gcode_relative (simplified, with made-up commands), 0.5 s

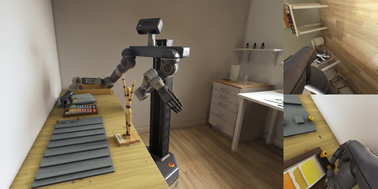R 543 -426 49, 0 0 -100, 100 6 0, 3, tips 16 34 106, 18 59 108, 7 43 65, -10 40 58, -21 40 52. L 199 341 186, -70 29 -65, -58 -76 29, 96, tips 15 12 123, 21 -106 124, 4 -106 125, -13 -107 122, -28 -104 102. Base. Camera 1057 882 533, -70 -66 -27, -69 72 1

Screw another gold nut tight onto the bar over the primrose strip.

T1 G91 G1 X0.0 Y0.0 Z0.0 A0.0 B0.0 C0.0 S0.0
T1 M100 (thumb) 1.7 9.1 -6.1
T1 M100 (index) 2.1 -7.4 -6.0
T1 M100 (middle) 0.0 1.0 -0.9
T1 M100 (ring) -0.9 1.0 -0.8
T1 M100 (little) -0.5 1.3 -1.3
